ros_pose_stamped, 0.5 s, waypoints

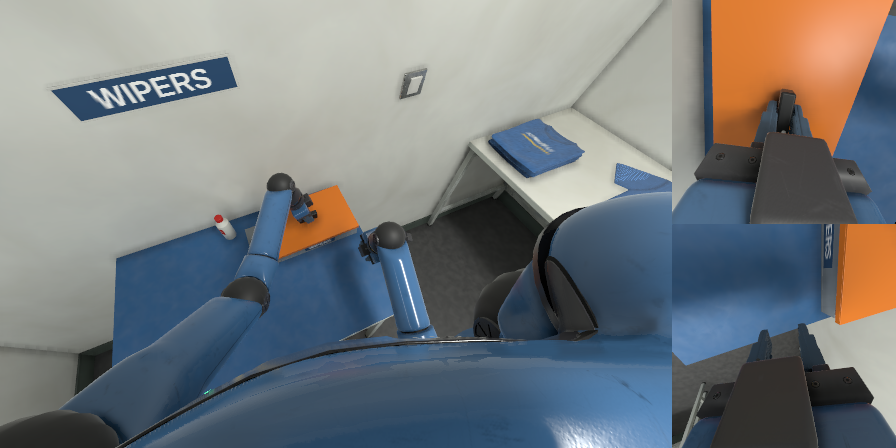R 411 -214 113, 31 4 -95, 94 13 31, 40. L 604 -57 105, 10 -28 -95, -99 -14 -7, 22. Base. Head -16 58. Camera 97 -19 853, 51 -14 -85, -27 -96 0
right_pose: {position: {x: 0.4114, y: -0.2143, z: 0.1126}, orientation: {x: 0.648, y: 0.745, z: 0.119, w: 0.103}}
right_gripper: {position: 0.0399}
left_pose: {position: {x: 0.6035, y: -0.0574, z: 0.1049}, orientation: {x: 0.742, y: -0.653, z: 0.133, w: 0.073}}
left_gripper: {position: 0.0218}
base: {forward: 0.0000, left: 0.0000, turn_left: 0.000}
head: {pan: -0.276, tilt: 1.014}

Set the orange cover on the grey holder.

right_pose: {position: {x: 0.4112, y: -0.2142, z: 0.1127}, orientation: {x: 0.648, y: 0.745, z: 0.119, w: 0.104}}
left_pose: {position: {x: 0.6123, y: -0.0571, z: 0.0875}, orientation: {x: 0.739, y: -0.656, z: 0.137, w: 0.072}}
left_gripper: {position: 0.0000}
base: {forward: 0.0001, left: 0.0000, turn_left: 0.000}
head: {pan: -0.274, tilt: 1.012}
